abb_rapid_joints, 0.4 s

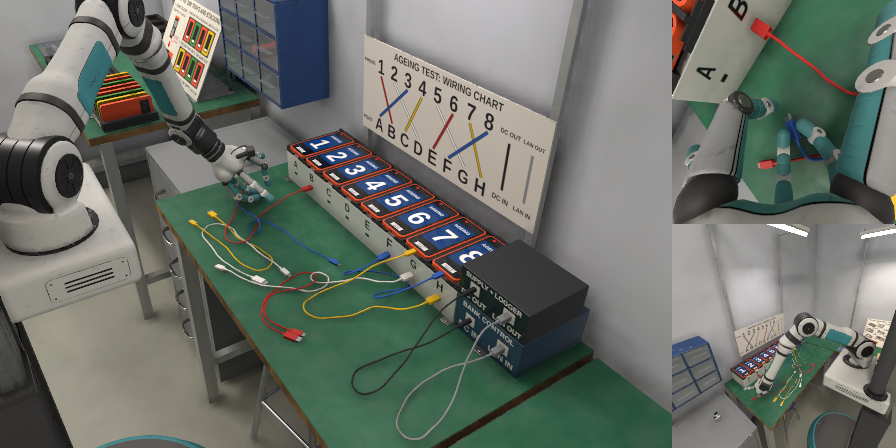R joints -48 57 95 -77 38 -45, 575 350 33, 61 -22 -76, -72 26 -65, 33, tips 0 -24 147, 113 -37 129, 14 20 147, -15 19 147, -113 -37 129. Torso joints 737. Base. Camera 38 -933 861, 42 71 -57, 85 -52 -1
MoveAbsJ [-48.1,56.8,95.1,-76.5,37.9,-44.7], vmax, fine, tool0;
g_MoveTo 32.9;
Set_thumb [0.0,-24.4,146.7];
Set_index [113.0,-36.7,128.9];
Set_middle [14.3,20.0,146.6];
Set_ring [-14.7,19.4,146.6];
Set_little [-112.9,-36.9,128.8];
Set_torso [737.3];
Set_base [0.0,0.0,0.0];

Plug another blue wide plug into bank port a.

MoveAbsJ [-49.6,54.5,96.8,-74.6,38.8,-45.5], vmax, fine, tool0;
Set_thumb [0.0,-25.0,147.5];
Set_index [113.1,-36.9,128.6];
Set_middle [14.1,20.2,146.4];
Set_ring [-14.6,19.2,146.5];
Set_little [-113.0,-37.0,128.7];
Set_base [0.1,0.0,0.0];
